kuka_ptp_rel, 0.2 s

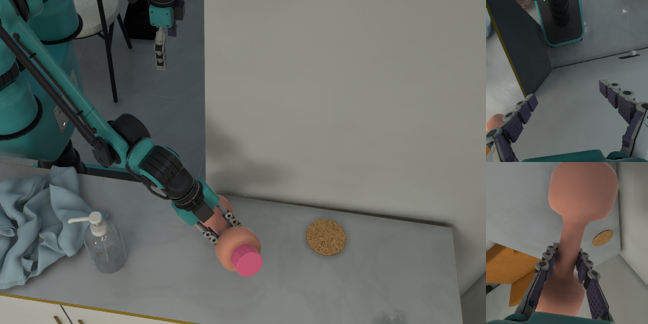R joints 29 35 132 15 59 17, 650 -462 120, 55 -5 -83, 66 64 40, 32. L joints -27 7 111 0 90 27, 430 -28 237, 0 0 -100, 0 100 0, 116. Torso joints 249. Camera 691 -1017 1156, -3 59 -81, 99 12 5

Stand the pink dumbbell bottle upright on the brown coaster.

R: PTP_REL {A1 -0.77, A2 1.37, A3 1.00, A4 4.02, A5 -4.60, A6 -7.66}
R: GRIP(21.5)
